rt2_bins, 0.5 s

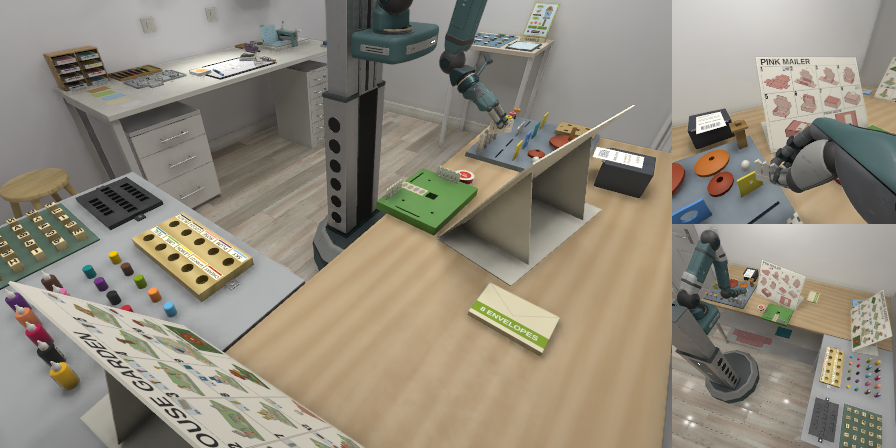R 489 -53 928, 52 39 -76, 61 -79 2, 0, tips 15 39 125, 23 54 125, 6 55 126. Base. Camera 765 -1155 1357, -51 60 -62, 77 64 -2

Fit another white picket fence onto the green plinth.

0 112 33 122 130 126 71 255 128 128 128 128 128 128 128 128 128 128 128 128
